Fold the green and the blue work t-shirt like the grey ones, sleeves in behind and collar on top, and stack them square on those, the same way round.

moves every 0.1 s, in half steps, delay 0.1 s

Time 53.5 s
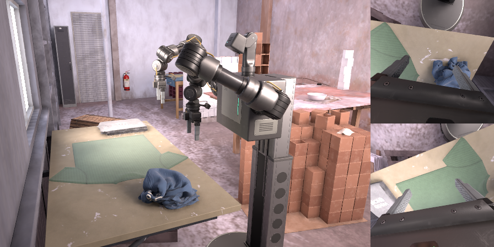C516 R465589688500600500529500404110e515504723 L512612587500600500529500404110e508516531

hold
B500500497
B500500490
B500500480
R501500503 B500500471
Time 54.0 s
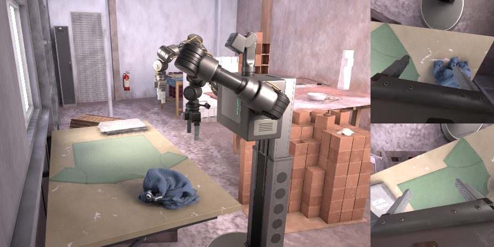C516 R467589691500600500526500404110e518504725 L511612589500600500526500404110e506516533

B500500462
R503500503 B500500453
B500500445
B500500439
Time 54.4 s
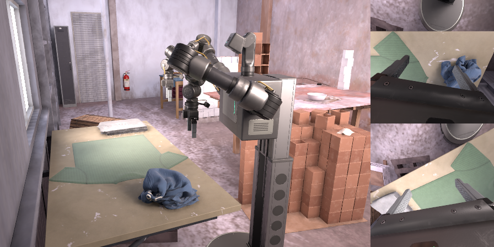C516 R481589708500600500513500401110e536504734 L510612600500600500513500401110e498516546

B500500433
R502500501 L501500503 B500500428
B500500424
B500500423
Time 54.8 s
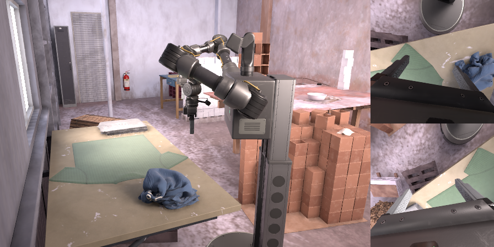C516 R507589729500600500491500400110e567504742 L512613618500600500491500400110e488516567

B500500421
B500500421
R501498498 B500500421
B500500424
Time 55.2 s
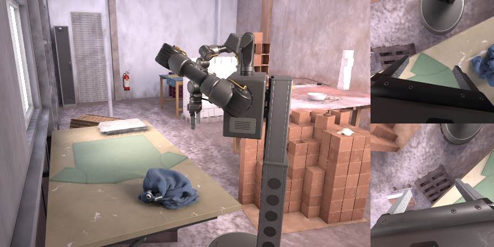C516 R541589745500600500467500406110e602504743 L519613636500600500467500406110e483516593

B500500428
B500500432
B500500437
B500500444
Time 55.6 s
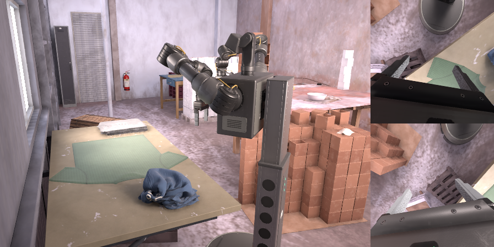C516 R573589752500600500448500415110e632504738 L528613650500600500448500415110e484516616

B500500451
R496500499 L499500497 B500500459
B500500468
B500500478
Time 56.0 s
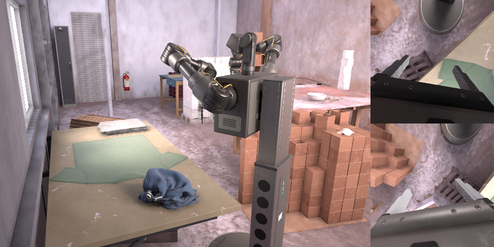C516 R592589753500600500437500422110e649504731 L535613658500600500437500422110e487516629

B500500488
R496498499 L496500499
hold
hold
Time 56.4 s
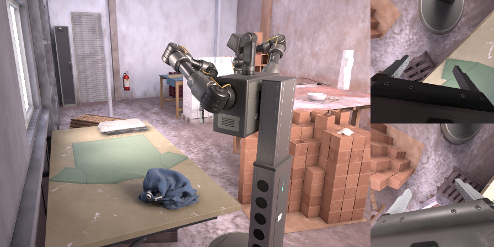C516 R595589753500600500436500423110e651504730 L536613659500600500436500423110e487516631

hold
hold
hold
B500500495
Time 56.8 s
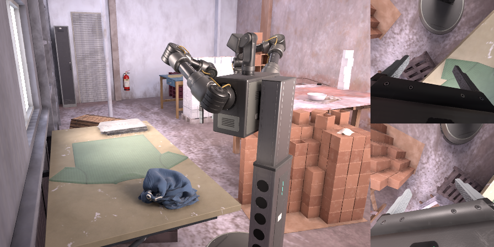C516 R595589753500600500436500423110e651504730 L536613659500600500436500423110e487516631

B500500483
B500500469
R504500499 B500500457
R506500500 B500500446
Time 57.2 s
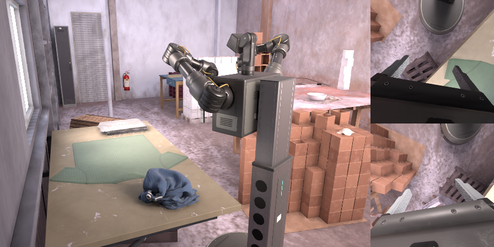C516 R607589752500600500430500429110e661504725 L540613663500600500430500429110e490516639

L504500501 B500500437
R503500499 B500500431
B500500427
B500500426
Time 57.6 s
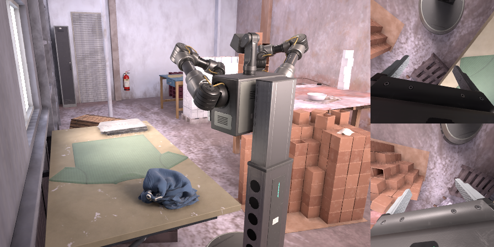C516 R639589745500600500416500445110e686504707 L555613672500600500416500445110e500517659

B500500429
B500500432
B500500438
B500500448
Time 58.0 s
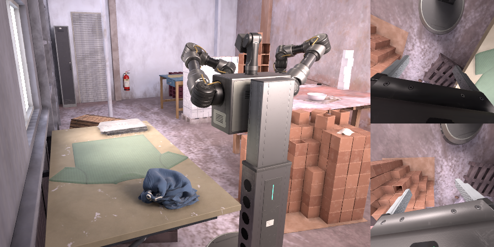C516 R668589732500600500407500463110e706504685 L570613677500600500407500463110e514517677

B500500459
B500500472
R496498501 B500500485
R495498503 L496500501 B503500496
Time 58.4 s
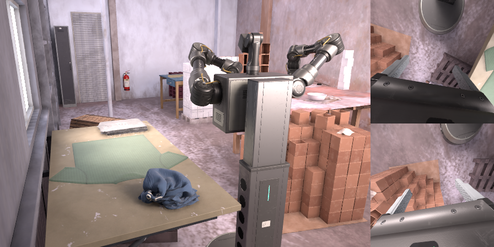C516 R680589724500600500404500472110e713504673 L578613679500600500404500472110e522517683

B510500501
B521500501
B532500500
B542500500
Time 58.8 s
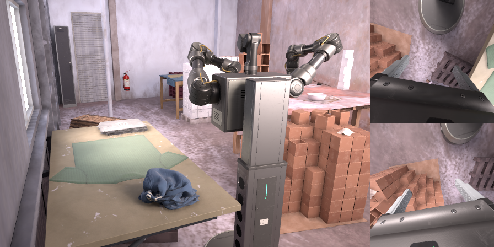C516 R677588732500600500404500472110e711504682 L575612686500600500404500472110e519516692

L498502506 B551500499
B558500499
B562500499
B564500499
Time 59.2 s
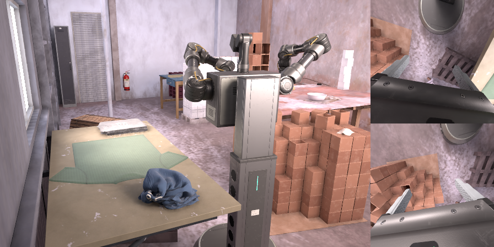C516 R670589756500600500404500473110e704504705 L568613710500600500404500472110e512516715

B565500499
B563500500
B560500500
B555500499
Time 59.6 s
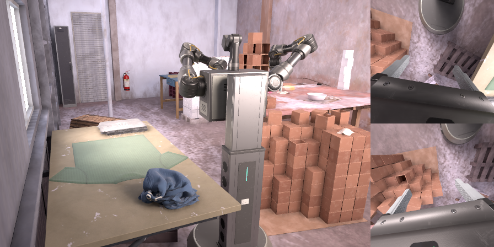C516 R663589783500600500404500473110e696504732 L561613738500600500404500473110e505516742

B547500499
B538500500
B528500500
B517500500
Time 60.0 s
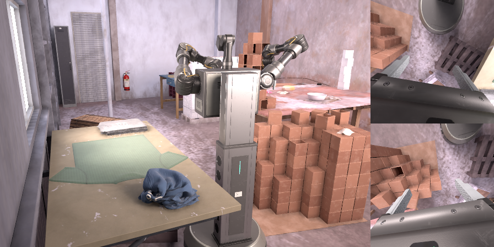C516 R658589800500600500404500473110e692504749 L556613755500600500404500473110e500516759

hold
hold
R500498494
hold
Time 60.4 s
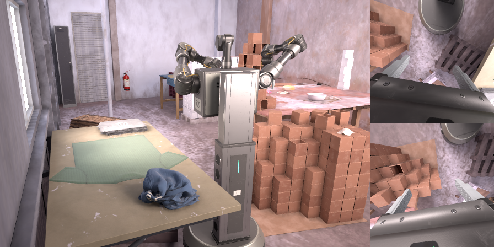C516 R658589800500600500404500473110e691504750 L556612755500600500404500473110e500516761

hold
hold
hold
hold
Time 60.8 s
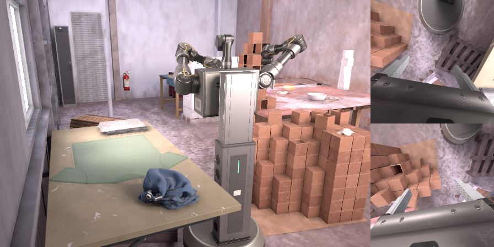C516 R658589801500600500404500473110e691504750 L556613756500600500404500473110e500516761

hold
hold
hold
B500500504
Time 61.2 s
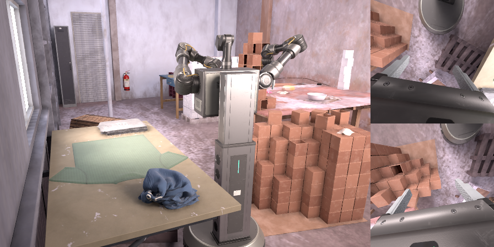C516 R658589801500600500404500473110e691504750 L556613756500600500404500473110e500516760

B500500510
B500500517
B500500524
R496500501 B500500530
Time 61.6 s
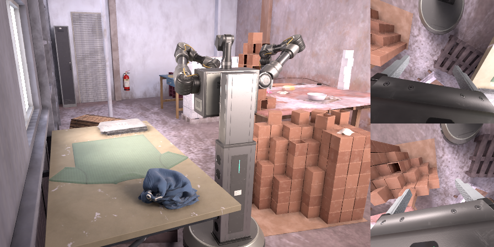C516 R652589805500600500405500468110e688504756 L552613755500600500405500468110e496516757

B500500536
L498500499 B500500542
B500500548
R497498501 B500500553
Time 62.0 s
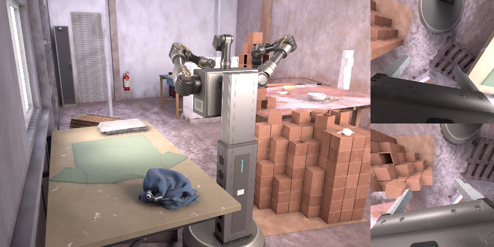C516 R635589814500600500410500457110e677504770 L542613753500600500410500457110e486516748

B500500557
L498500499 B500500563
B500500567
B500500570
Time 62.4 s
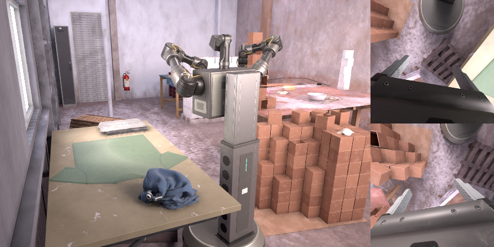C516 R608589825500600500420500440110e657504789 L528613746500600500420500440110e475516731

B500500574
B500500576
B500500579
B500500580
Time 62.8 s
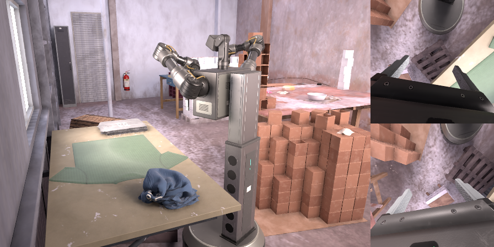C516 R572589830500600500436500423110e629504807 L513613735500600500436500423110e465516708

R499500497 B500500583
B500500582
B500500583
B500500583
